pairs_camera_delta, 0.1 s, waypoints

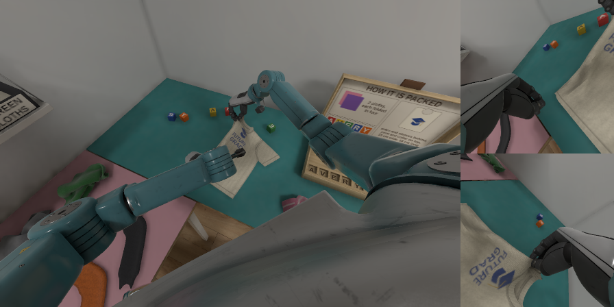R 31 -149 738, 0 56 83, -90 -36 25, 0, tips 12 45 122, 21 54 125, 3 56 125. L -98 68 590, 0 56 83, 78 52 -35, 0, tips 16 -54 119, 22 -55 125, 5 -46 120. Base. Head -26 56. Camera 1425, 0 -56 -83

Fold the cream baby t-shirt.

R: position x=+0 y=+0 z=+0 thumb thumb_x=+9 thumb_y=+33 thumb_z=-19 index index_x=-3 index_y=-24 index_z=-13 middle middle_x=+2 middle_y=-15 middle_z=-7 | L: position x=+0 y=+0 z=+1 thumb thumb_x=+2 thumb_y=-14 thumb_z=-10 index index_x=-2 index_y=+18 index_z=-8 middle middle_x=-1 middle_y=-1 middle_z=+1 | base forward=+0 left=+0 turn_left=+0.0 | head pan=+0.1 tilt=+0.0
